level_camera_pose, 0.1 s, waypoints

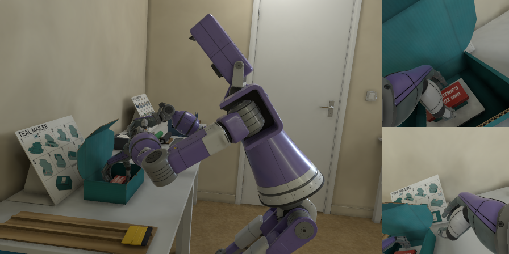R -259 345 1557, -27 57 -77, -94 0 33, 26, tips 15 26 124, 21 68 125, 4 68 125, -13 67 121. L -276 483 1308, 1 99 10, 99 0 -14, 62, tips 15 -8 125, 21 -85 126, 4 -85 126, -13 -85 122. Base. Camera 1314, 1 19 98, 100 -6 0
R435586639473557423406500533026t500500500i500500500m500500500r500500500 L431621577501599510599500486062t500500500i500500500m500500500r500500500 B500500500

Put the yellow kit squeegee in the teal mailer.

R435586639473558423406500533026t500499500i500501500m500499500r500501500 L432611575502599510599500485063
